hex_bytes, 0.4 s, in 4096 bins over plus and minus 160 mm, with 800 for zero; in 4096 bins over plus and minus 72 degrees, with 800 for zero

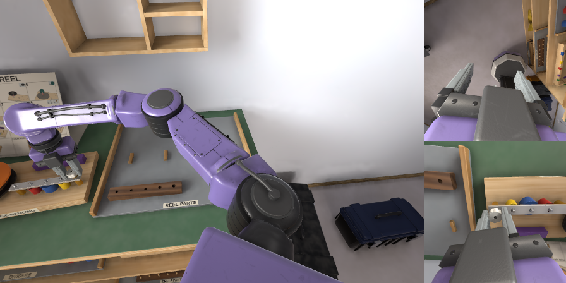R -439 510 386, 0 100 0, -93 0 -37, 29. L -456 446 -188, 0 100 0, 39 0 92, 94. Base. Head -67 44. Camera 1395, 0 70 72, 100 0 0

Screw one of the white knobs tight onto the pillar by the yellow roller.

7FD7ED8027FD7FBD56BF0800800800800800800000800800800800800
